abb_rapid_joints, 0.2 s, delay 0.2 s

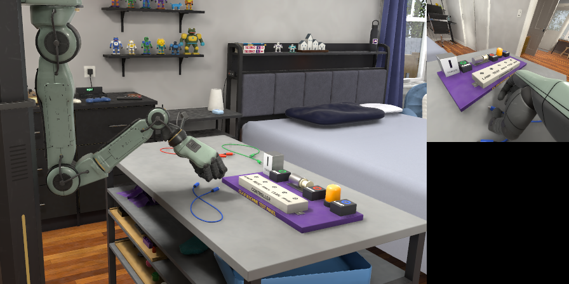R joints 35 -6 135 -13 -85 54, 448 -269 49, 45 5 -89, 11 -99 0, 12, tips 22 35 128, 23 78 131, 8 53 89, -13 48 79. Torso joints 558. Base. Camera -614 -1278 536, 70 67 -24, 69 -72 2
MoveAbsJ [34.5,-6.4,134.6,-12.6,-85.3,54.4], vmax, fine, tool0;
g_MoveTo 11.6;
Set_thumb [22.2,34.6,128.4];
Set_index [23.2,78.0,130.6];
Set_middle [7.5,52.7,89.5];
Set_ring [-13.4,48.2,79.4];
Set_torso [558.2];
Set_base [0.0,0.0,0.0];

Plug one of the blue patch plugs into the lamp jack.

MoveAbsJ [34.6,-5.8,135.4,-12.5,-86.7,54.1], vmax, fine, tool0;
g_MoveTo 11.8;
Set_thumb [22.2,35.1,128.4];
Set_index [23.1,77.8,130.5];
Set_middle [7.5,52.9,89.7];
Set_ring [-13.8,47.7,80.1];
Set_torso [534.0];
